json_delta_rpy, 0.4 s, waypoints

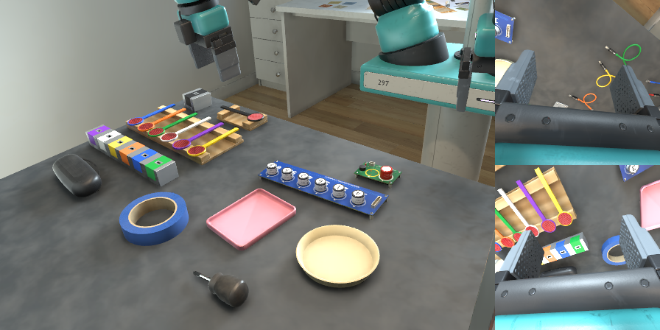R 702 -221 203, -12 4 -99, 28 96 0, 92. L 615 231 193, -15 -5 -99, -30 95 -1, 90. Camera 1181 339 433, -58 -62 -52, -68 73 -11

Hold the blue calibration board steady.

{"right": {"position": {"x": -6.9, "y": 62.2, "z": -24.4}, "rotation": {"roll": 3.3, "pitch": 9.5, "yaw": -21.5}, "grip": 0.89}, "left": {"position": {"x": 22.2, "y": -49.1, "z": -21.5}, "rotation": {"roll": -3.9, "pitch": 11.9, "yaw": 23.1}, "grip": 0.57}}
